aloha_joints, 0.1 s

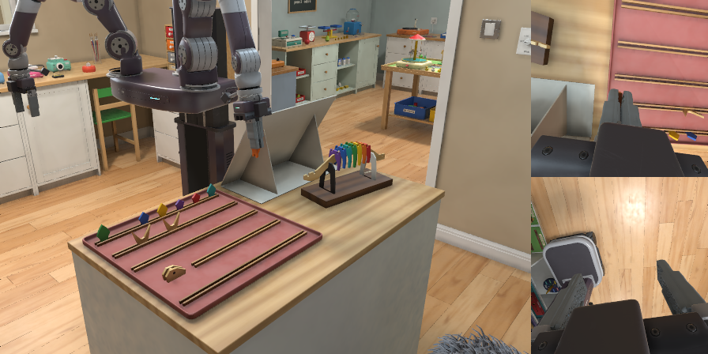R joints 43 22 28 103 0 27 -43, 322 -433 198, 0 0 -100, 0 -100 0, 94. L joints 68 6 39 109 -6 15 16, 182 511 222, 5 19 -98, 98 -20 1, 5. Torso joints 782. Base. Camera 1178 1270 650, -74 -54 -39, -59 81 0
[1.194, 0.105, 0.682, 1.909, -0.099, 0.253, 0.274, 0.06, 0.750, 0.390, 0.486, 1.796, 0.001, 0.471, -0.751, 1.00, 0.782, 0.000, 0.000, 0.000]

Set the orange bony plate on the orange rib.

[1.282, 0.099, 0.686, 1.876, -0.194, 0.286, 0.438, 0.00, 0.750, 0.390, 0.487, 1.796, 0.000, 0.470, -0.750, 1.00, 0.782, 0.000, 0.000, 0.000]
